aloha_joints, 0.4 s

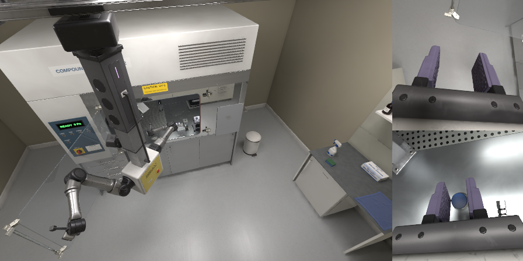R joints 3 89 -31 107 -160 58 99, 442 -640 69, 52 -59 -62, -75 -66 0, 27. L joints 152 21 51 106 71 102 -120, 42 647 499, 62 25 -74, 38 -93 0, 50. Torso joints 360. Base. Camera -854 642 1722, 32 -64 -69, -90 -43 -2
[2.656, 0.367, 0.884, 1.846, 1.244, 1.780, -2.093, 0.53, 0.052, 1.545, -0.535, 1.868, -2.785, 1.008, 1.734, 0.28, 0.360, 0.000, 0.000, 0.000]

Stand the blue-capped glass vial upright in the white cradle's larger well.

[2.656, 0.367, 0.884, 1.846, 1.244, 1.780, -2.093, 0.53, 0.052, 1.545, -0.535, 1.868, -2.786, 1.008, 1.734, 0.20, 0.360, 0.000, 0.000, 0.000]
